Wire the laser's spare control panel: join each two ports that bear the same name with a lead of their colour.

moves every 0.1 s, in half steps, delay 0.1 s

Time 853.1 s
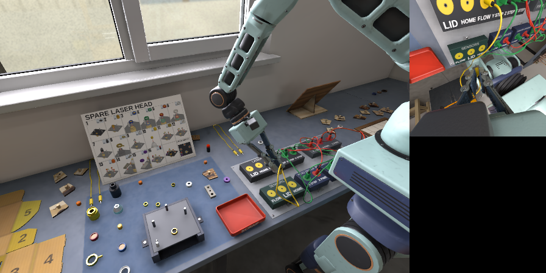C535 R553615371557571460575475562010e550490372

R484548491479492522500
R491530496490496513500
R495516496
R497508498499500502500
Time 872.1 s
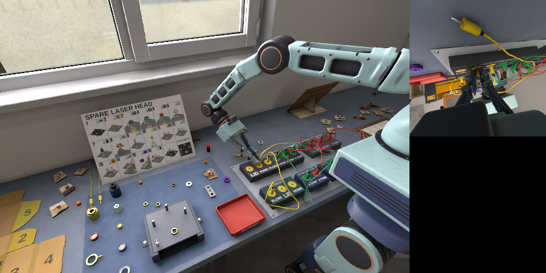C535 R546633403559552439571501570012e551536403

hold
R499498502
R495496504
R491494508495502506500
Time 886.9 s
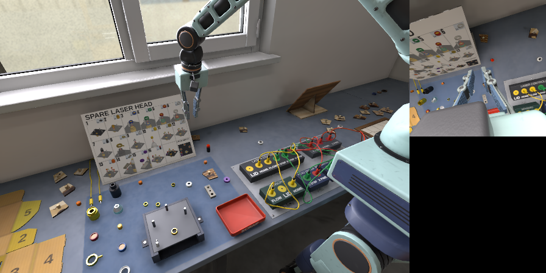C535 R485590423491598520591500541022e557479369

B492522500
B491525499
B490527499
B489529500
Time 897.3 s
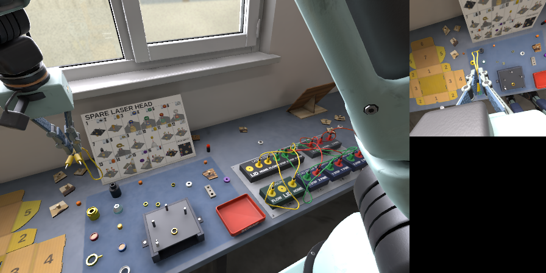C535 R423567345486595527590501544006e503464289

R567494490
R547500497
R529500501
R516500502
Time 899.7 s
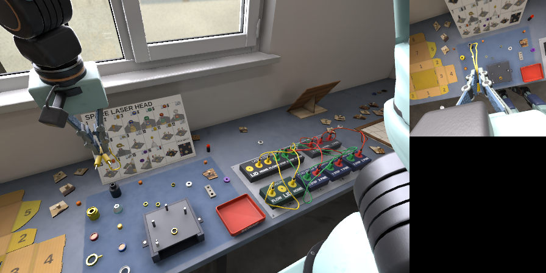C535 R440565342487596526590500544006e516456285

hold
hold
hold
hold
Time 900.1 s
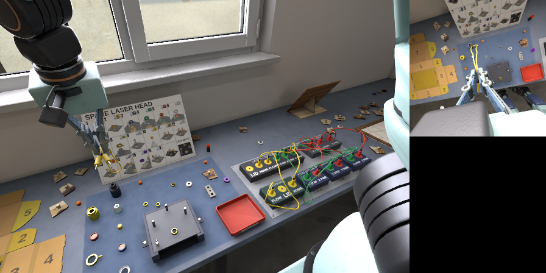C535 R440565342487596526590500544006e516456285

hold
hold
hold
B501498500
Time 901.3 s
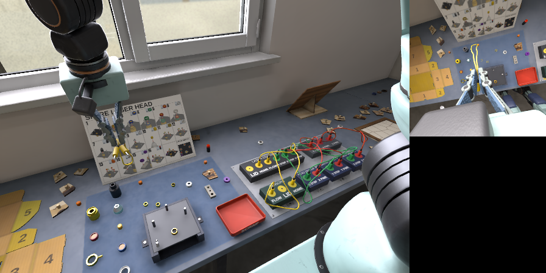C535 R448565351487596526590500544006e524456294

B514467500
B515465500
B516464500
B516463500
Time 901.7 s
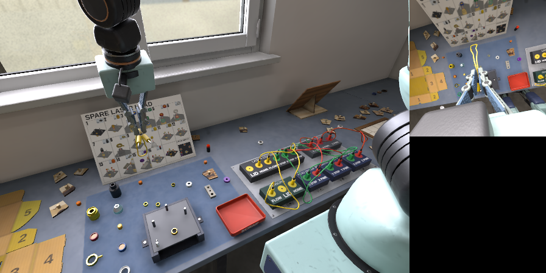C535 R459565362487596526590500544006e535456306

B516462500
B516463499
B516463499
B516464500
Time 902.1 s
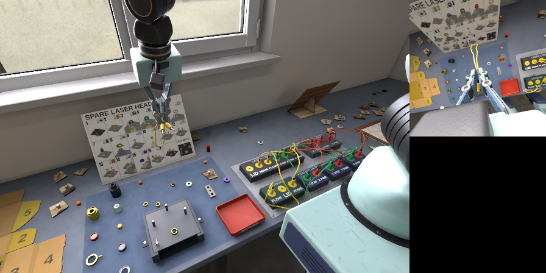C535 R471565375487596526590500544006e547456319

B515465500
B514467500
B513469500
B511473500
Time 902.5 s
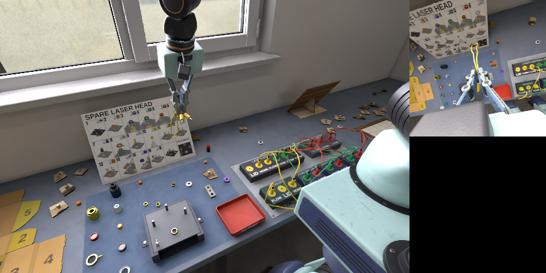C535 R482565388487596526590500544006e558456331

B510476500
B509479500
B508482500
B506487500
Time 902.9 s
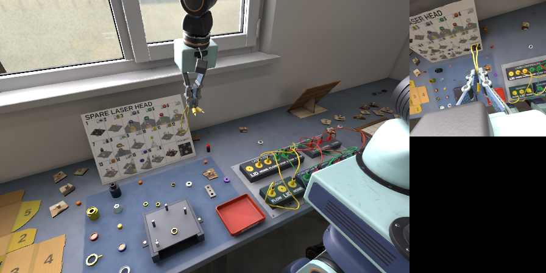C535 R491565396487596526590501544006e566456340

B504491500
B502495500
hold
hold
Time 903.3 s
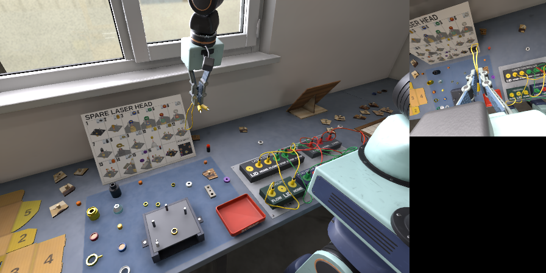C535 R494565400487596526590501544006e570456344

hold
hold
hold
hold
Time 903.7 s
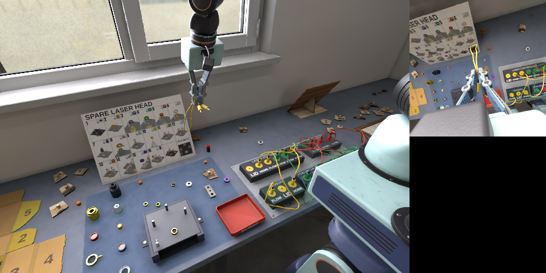C535 R494565400487596526590500544006e570456343

hold
hold
hold
R508502506
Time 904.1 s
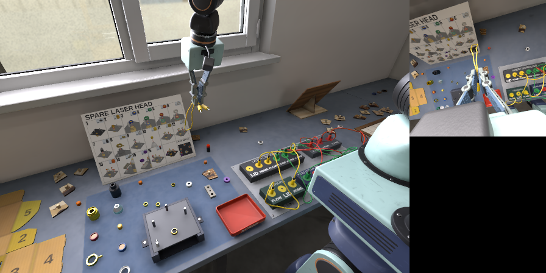C535 R494565400487596526590500544006e570456343

R519502514500502500500
R533506529500504500500
R548510543500504500500
R561516562500504500500
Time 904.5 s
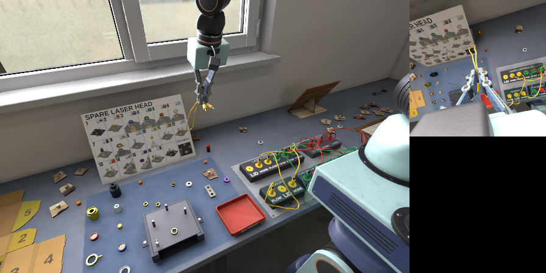C535 R499566404487596526591500542006e571456344

R569520575500504500500
R568530587500504500500
R562540591501504498500
R550550591501504498500
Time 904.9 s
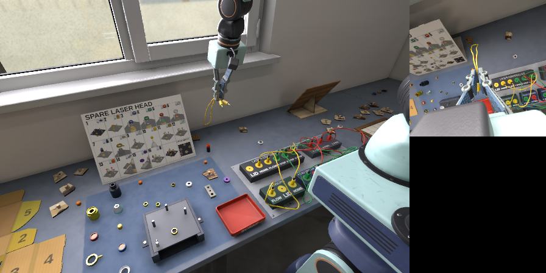C535 R512571419488596526592501540006e573456350

R538560590501504498500
R526572586501504498500
R516584576502504501500
R508598553
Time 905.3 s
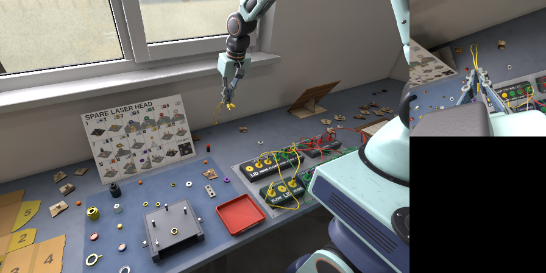C535 R521586440490596526593500537006e567463363

R507606528
R510608490503500500500
R515604459
R518600446
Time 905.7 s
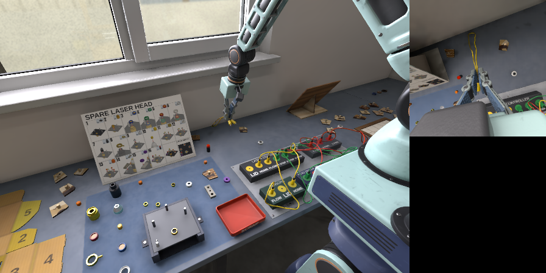C535 R523609443490596527593500536006e560474376

R518596451
R514592461
R510582470
R506566482
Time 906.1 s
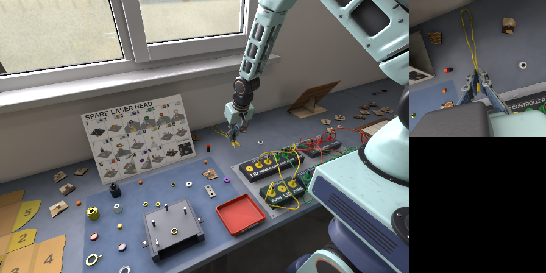C535 R527630434489596528593500536006e552483380

R504552488
R502536494
R500520497
R500508500
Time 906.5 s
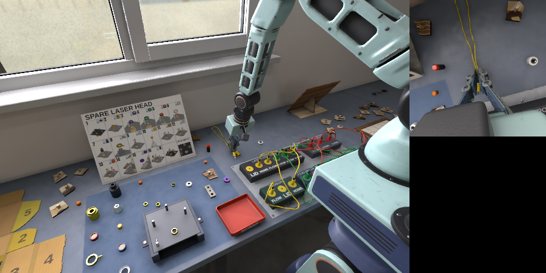C535 R527640432489596528593500536006e547491384

hold
R500500500
hold
R500500500500500500526
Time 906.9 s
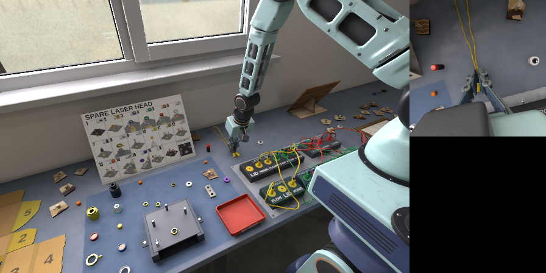C535 R527641432489596527593500536006e547492384

hold
hold
hold
hold
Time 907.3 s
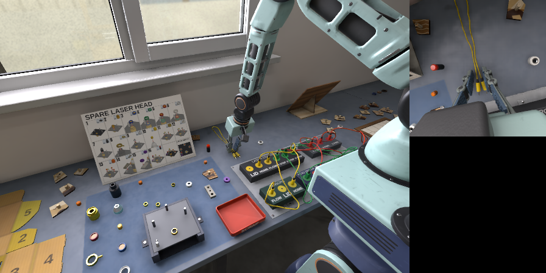C535 R527641432489596527593500536031e547492384

hold
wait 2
R500498500500500500491
R500496500498498499500
R500492497498486493500
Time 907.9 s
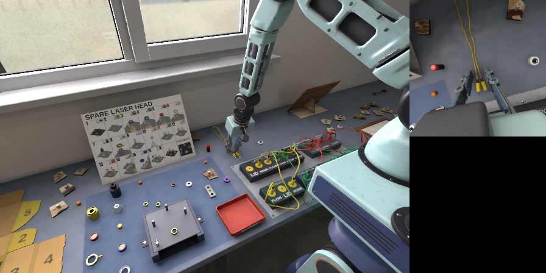C535 R527640432489596527593500536027e547492384

R500490497496470489500
R496488495489442482500
R496488495483418475500
R496486495479402475500
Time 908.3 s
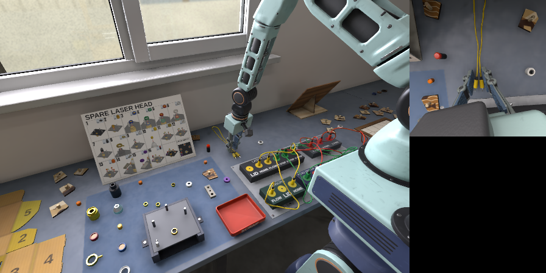C535 R527638431492598518576494565023e550490386

R499484492477398478500
R499484492475394484500
R501486488471394489500e560534557
R507488488469394495500e554540552
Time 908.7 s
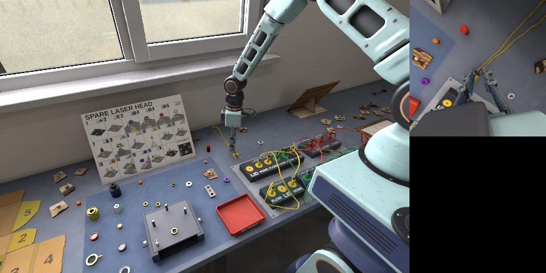C535 R526634429501600498508502600023e564492398

R510492483467394501500e546548549
R513494482464398506500
R515494483461396509500
R516494485459398515500
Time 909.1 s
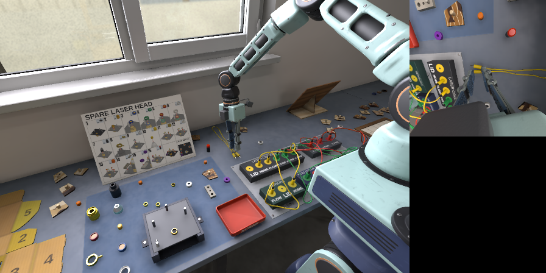C535 R529632426510597477436524573023e575502409

R516496485456402520500
R516500489452404524500
R513502492450408528500
R510506497454422528500
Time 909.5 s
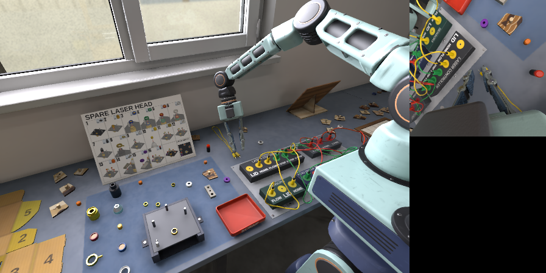C535 R532631424520587456403523500023e579518416

R506510499461438526500
R504510501474458518500
R502508501486476509500
R500506500493490502500
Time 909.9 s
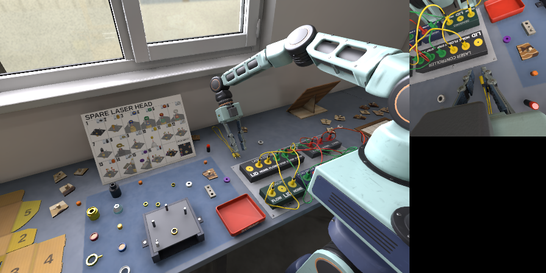C535 R534633424527579444409501458023e576534418

R498506499
R502504497
R504504495
hold
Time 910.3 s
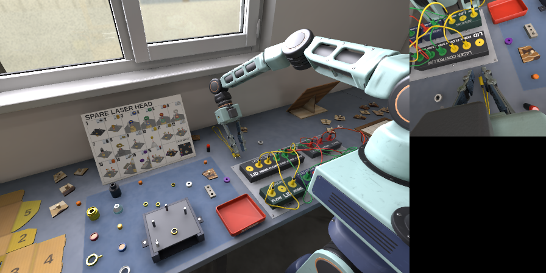C535 R534634424528577443410500456023e574537417

hold
hold
R507506498
R513512492500498500500
R513516492
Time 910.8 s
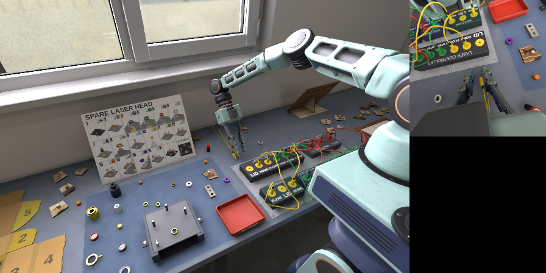C535 R534634423528578443410500456023e575537418

R508518493
R504518498
R500518500
R494512498
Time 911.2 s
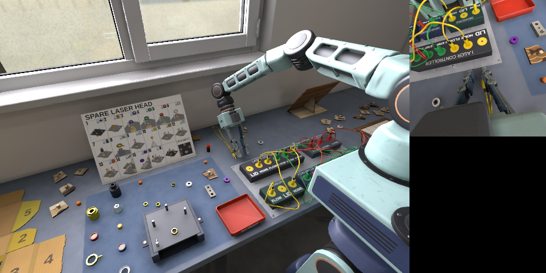C535 R536638422529577444411500455023e576538418

R489506494
R486500492
R486500495
hold
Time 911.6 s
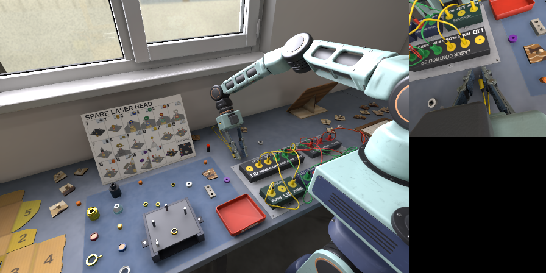C535 R534640421529577444411500455023e574539417

R502500501
R508500506
R511500513
R503500517
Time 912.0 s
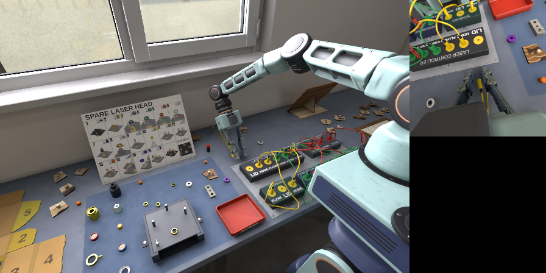C535 R534640421529578444411500455023e574540417

R493500520
R487500521
R485500524
R487502521
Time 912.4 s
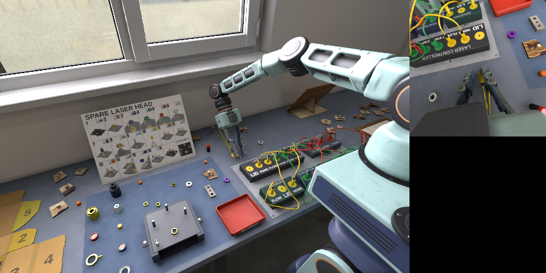C535 R533640425528577443411500455023e572542417

R489502514502498501500
R494502505
R498502503
hold
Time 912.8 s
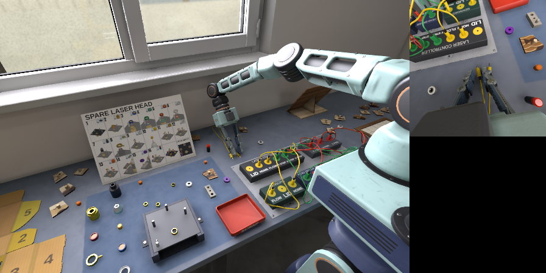C535 R531640429528578444411500455023e568546415

R499500502
hold
hold
R500500500500500500477
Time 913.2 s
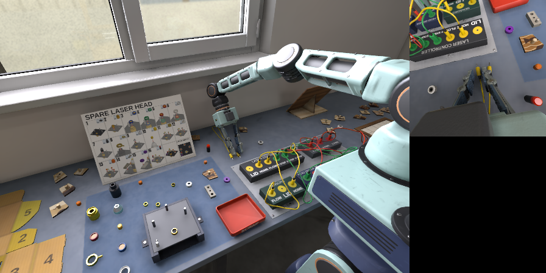C535 R531640429528578444411500455023e568546415

R500502500
hold
hold
hold
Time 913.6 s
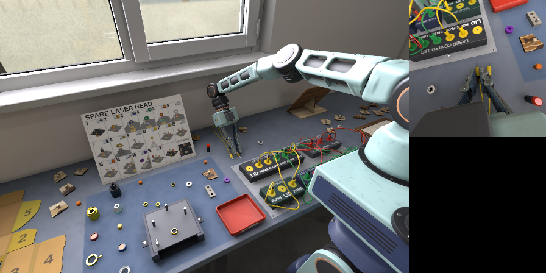C535 R531640429528578444411500455011e568546415

hold
hold
hold
hold
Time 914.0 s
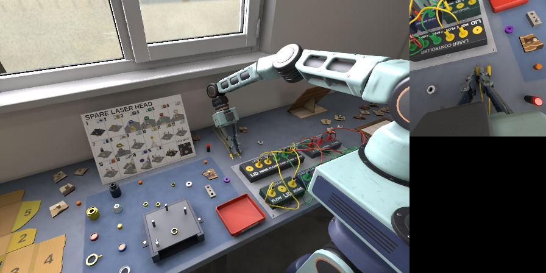C535 R531640429528578444411500455010e568546415

hold
R500492500506500502500
R498482499511500506500
R498462496517500510500
R496444495523500512500
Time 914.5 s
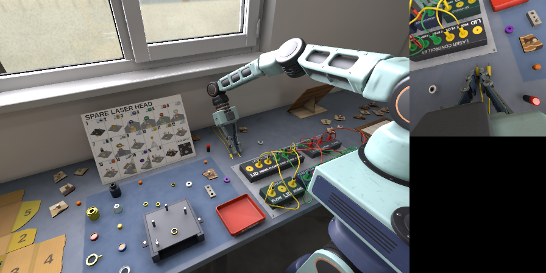C535 R531639429527581448411500454010e571541416

R495424494527500515500e559382501
R494410491526504512500e555384489
R494404488523520502500
R492402487522544491500
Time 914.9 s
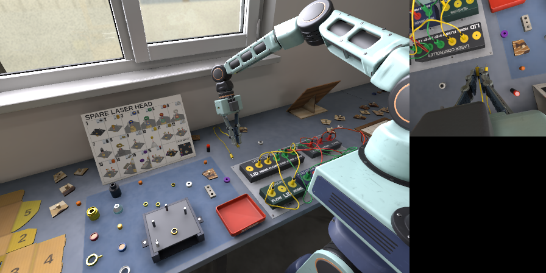C535 R530623427519592465411501455010e583516416

R490404483520570480500
R493406480517588470500
R498412469512596464500
R508426456508598459500
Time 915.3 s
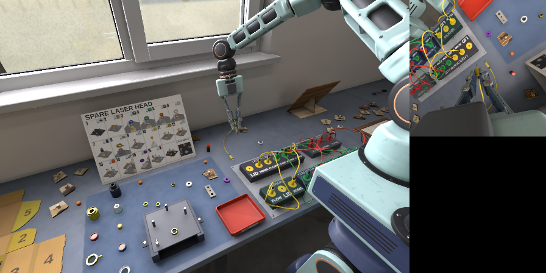C535 R528602424516595472402518503010e584494407

R516452437507600453500
R523482425506598448500
R523518425504596441500
R520548435505594436500
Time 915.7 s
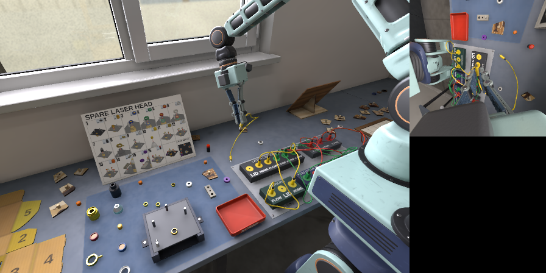C535 R531592411524590463440543567010e578484398

R517578453508592432500
R515592469513588428500
R510594483517584426500
R508588493522578427500
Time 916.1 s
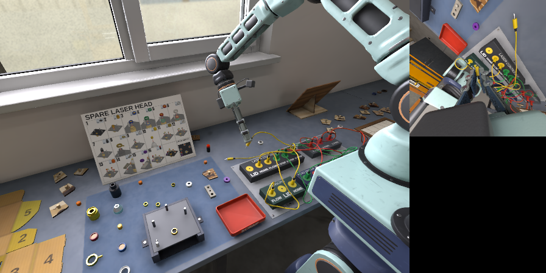C535 R535606400536577447522548585010e564495400

R507574498523568432500
R506556499520554443500
R504538501514534461500
R503526500509518477500
